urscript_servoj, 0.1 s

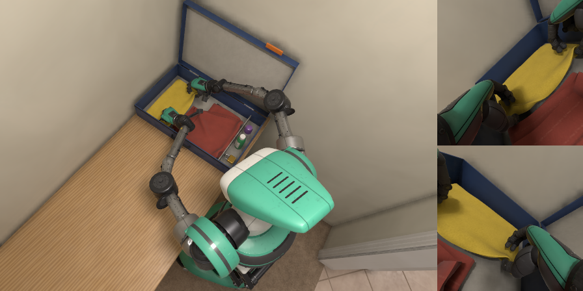R joints 106 38 -135 61 129 -10 -12, 713 -298 44, 20 6 -98, 94 25 21, 25, tips 15 27 124, 23 67 125, 6 67 125, -10 40 65, -21 39 60. L joints 79 -2 -88 57 25 -62 76, 657 -97 43, 22 0 -98, -98 -1 -22, 25, tips 15 -27 124, 24 -67 125, 6 -67 125, -10 -41 64, -22 -40 59. Torso joints 236. Base. Camera 58 330 1265, 24 -38 -89, -66 -74 14
servoj([1.8501, 0.6713, -2.3644, 1.0732, 2.2565, -0.1804, -0.2175]) # right
rq_move(188) # right
set_thumb([0.015, 0.027, 0.124]) # right
set_index([0.023, 0.067, 0.125]) # right
set_middle([0.006, 0.067, 0.125]) # right
set_ring([-0.010, 0.040, 0.065]) # right
set_little([-0.021, 0.039, 0.060]) # right
servoj([1.3868, -0.0304, -1.5403, 0.9979, 0.4402, -1.0880, 1.3350]) # left
rq_move(189) # left
set_thumb([0.015, -0.027, 0.124]) # left
set_index([0.024, -0.067, 0.125]) # left
set_middle([0.006, -0.067, 0.125]) # left
set_ring([-0.010, -0.041, 0.064]) # left
set_little([-0.022, -0.040, 0.059]) # left
set_torso([0.236])
set_base([0.000, 0.000, 0.0000])

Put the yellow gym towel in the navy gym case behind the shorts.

servoj([1.8524, 0.6775, -2.3655, 1.0824, 2.2427, -0.1775, -0.2055]) # right
rq_move(190) # right
set_ring([-0.010, 0.040, 0.066]) # right
servoj([1.3849, -0.0292, -1.5412, 1.0053, 0.4377, -1.0926, 1.3393]) # left
set_thumb([0.015, -0.027, 0.125]) # left
set_index([0.024, -0.066, 0.125]) # left
set_ring([-0.010, -0.041, 0.065]) # left
set_little([-0.021, -0.040, 0.059]) # left
set_base([0.000, 0.000, 0.0001])
